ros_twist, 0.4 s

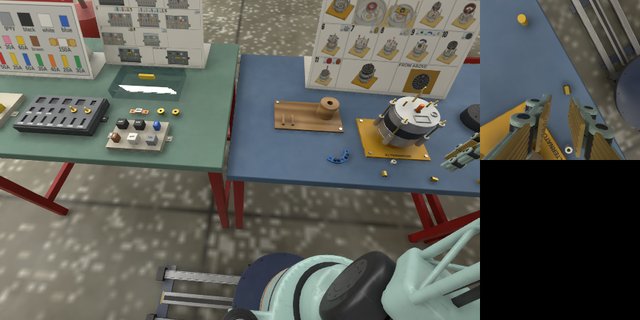R 428 -399 899, 0 1 -100, -78 62 0, 28. Base. Camera 49 214 1443, 53 3 -85, 7 -100 0

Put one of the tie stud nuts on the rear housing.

twist: {linear: {x: -0.039, y: -0.024, z: -0.084}, angular: {x: -0.02, y: 0.00, z: 0.70}}
gripper: {position: 0.027}
cmd_vel: {linear: {x: 0.000, y: 0.000}, angular: {z: 0.000}}
